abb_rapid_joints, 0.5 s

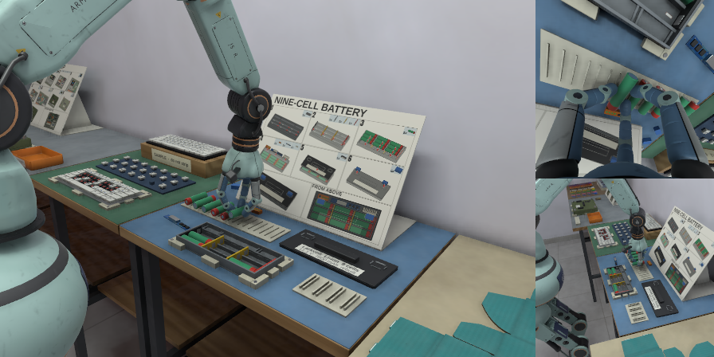R joints 3 37 107 14 30 -105, 457 3 38, -1 11 -99, 1 99 11, 20, tips 0 -21 147, 13 10 146, -13 9 146. Torso joints 274. Base. Camera -168 -658 442, 69 63 -34, 68 -73 2
MoveAbsJ [3.0,37.3,107.1,14.2,29.6,-105.1], vmax, fine, tool0;
g_MoveTo 19.7;
Set_thumb [0.0,-20.6,146.9];
Set_index [13.4,9.7,146.2];
Set_middle [-13.4,9.4,146.3];
Set_torso [274.3];
Set_base [0.0,0.0,0.0];

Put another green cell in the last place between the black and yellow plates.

MoveAbsJ [0.3,31.5,115.5,-3.0,29.9,-39.7], vmax, fine, tool0;
g_MoveTo 4.7;
Set_thumb [0.0,-15.0,144.8];
Set_index [10.6,6.2,144.3];
Set_middle [-10.3,6.0,144.5];
